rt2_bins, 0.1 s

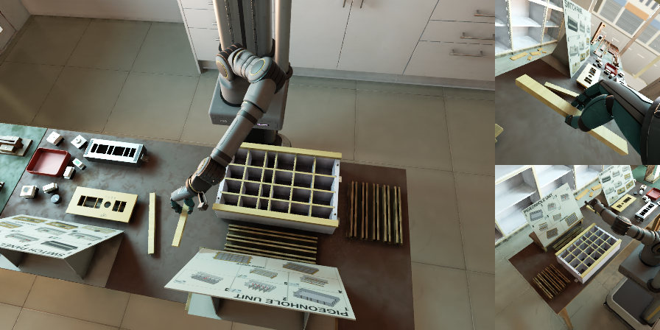R 584 -75 135, 30 0 -95, -1 -100 0, 15, tips 13 25 104, 17 53 105, 3 53 105. Base. Camera 877 252 1079, -45 -15 -88, -17 98 -8

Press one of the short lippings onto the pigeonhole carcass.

0 111 137 128 128 128 128 252 128 128 128 128 128 128 128 128 128 128 128 128
